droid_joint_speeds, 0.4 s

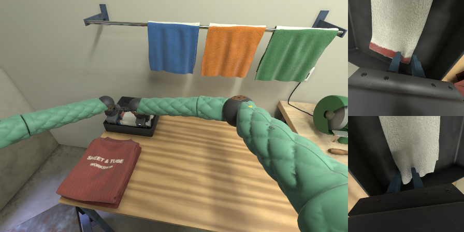R joints 74 4 -99 69 57 -71 -7, 882 188 817, 35 -5 -94, 93 -14 35, 28. L joints 66 49 -86 85 63 -57 -56, 906 361 816, 35 -5 -93, -92 14 -35, 28. Torso joints 765. Base. Head 0 41. Camera 152 6 1531, 75 0 -66, 0 -100 0

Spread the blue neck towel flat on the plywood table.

[0.04, 0.03, 0.05, 0.09, 0.07, -0.10, 0.00, 0.75, 0.05, 0.03, 0.01, 0.07, 0.07, -0.14, -0.02, 0.74, 0.000, 0.000, 0.000, 0.000, 0.00, 0.00]
